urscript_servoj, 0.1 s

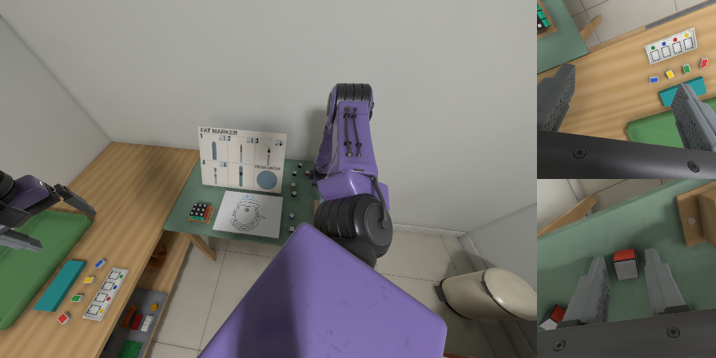R joints 122 56 -32 92 21 -19 -94, 249 -612 775, 1 0 -100, -36 93 0, 36. L joints 148 -5 17 81 17 -79 42, 551 111 1153, 0 0 -100, 0 100 0, 94. Torso joints 822. Base. Head -50 52. Camera 98 -58 1530, 39 -47 -79, -77 -64 0
servoj([2.1372, 0.9706, -0.5620, 1.6004, 0.3703, -0.3324, -1.6333]) # right
rq_move(157) # right
servoj([2.5760, -0.0811, 0.2999, 1.4109, 0.2903, -1.3807, 0.7282]) # left
rq_move(0) # left
set_torso([0.822])
set_base([0.000, 0.000, 0.0000])
set_head([-0.8758, 0.9130])

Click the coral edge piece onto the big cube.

servoj([2.1414, 0.9702, -0.5655, 1.6036, 0.3702, -0.3320, -1.6344]) # right
rq_move(255) # right
set_base([0.000, 0.000, 0.0006])
set_head([-0.8740, 0.9139])
